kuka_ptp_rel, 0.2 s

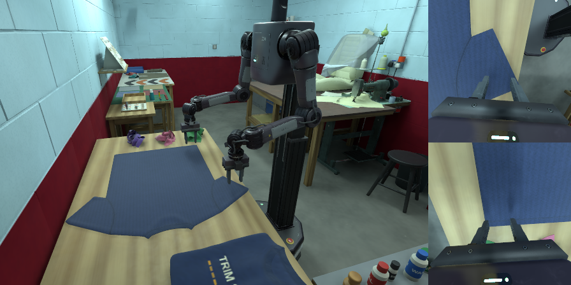R joints 2 6 4 81 -43 -81 -51, 442 -240 845, 0 0 -100, 100 -2 0, 47. L joints -16 5 7 98 -44 -80 -54, 344 242 846, -1 0 -100, -100 3 1, 47. Torso joints 915. Base. Camera 716 1086 1463, -28 -86 -42, -95 31 0

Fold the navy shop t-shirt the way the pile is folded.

R: PTP_REL {A1 0.71, A2 1.89, A3 -2.83, A4 -3.41, A5 2.18, A6 3.54, A7 0.14}
L: PTP_REL {A1 0.06, A2 2.93, A3 -2.67, A4 -2.97, A5 2.28, A6 3.68, A7 0.71}
